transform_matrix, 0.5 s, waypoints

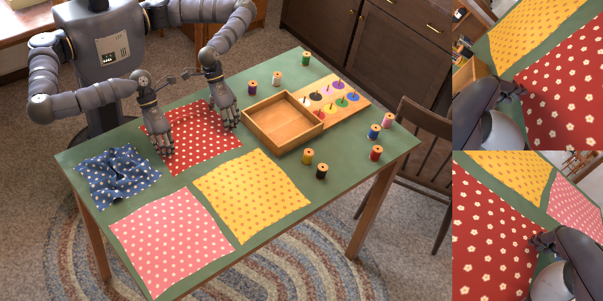R 533 -40 30, 0 0 -100, 100 -6 0, 96, tips 15 -12 123, 21 106 124, 4 106 125, -13 106 122, -28 103 103. L 546 184 28, 1 0 -100, -100 5 -1, 96, tips 15 12 123, 21 -106 124, 4 -106 125, -13 -107 121, -28 -103 103. Base. Camera 1565 -580 1310, -52 41 -75, 58 81 4
right matrix: 0.059 0.998 -0.004 0.533 0.998 -0.059 0.000 -0.040 -0.001 -0.004 -1.000 0.030; gripper: 0.096; thumb: 0.015 -0.012 0.123; index: 0.021 0.106 0.124; middle: 0.004 0.106 0.125; ring: -0.013 0.106 0.122; little: -0.028 0.103 0.103
left matrix: -0.055 -0.998 0.005 0.546 -0.999 0.055 -0.003 0.184 0.003 -0.005 -1.000 0.028; gripper: 0.096; thumb: 0.015 0.012 0.123; index: 0.021 -0.106 0.124; middle: 0.004 -0.106 0.125; ring: -0.013 -0.107 0.121; little: -0.028 -0.103 0.103
base: 0.000 0.000 0.000

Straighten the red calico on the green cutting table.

right matrix: 0.062 0.998 -0.006 0.533 0.998 -0.062 0.000 -0.040 0.000 -0.006 -1.000 0.027; thumb: 0.015 -0.012 0.122; index: 0.021 0.105 0.124; ring: -0.013 0.107 0.121; little: -0.027 0.104 0.103
left matrix: -0.058 -0.998 0.007 0.547 -0.998 0.058 -0.003 0.183 0.003 -0.007 -1.000 0.027; index: 0.021 -0.105 0.124; little: -0.028 -0.104 0.103
